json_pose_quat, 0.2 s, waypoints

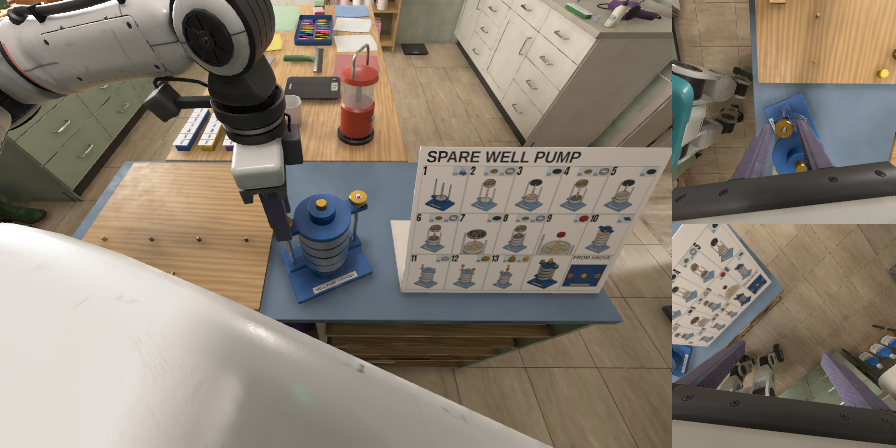R 361 -399 1201, 0 0 -100, -48 -88 0, 128. L 330 201 1029, 0 0 -100, 85 52 0, 43. Base. Head 23 54. Camera 137 28 1361, 54 23 -81, 39 -92 0
{"right": {"position": [0.361, -0.399, 1.201], "rotation": [0.000, -0.969, 0.247, 0.001], "gripper": 0.128}, "left": {"position": [0.330, 0.201, 1.029], "rotation": [0.000, -0.489, -0.872, 0.001], "gripper": 0.043}, "base": [0.000, 0.000, 0.000], "head": [0.398, 0.950]}

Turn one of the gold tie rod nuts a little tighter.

{"right": {"rotation": [0.000, -0.970, 0.243, 0.000]}, "left": {"position": [0.332, 0.199, 1.054], "rotation": [0.001, -0.487, -0.873, 0.001]}, "head": [0.397, 0.948]}
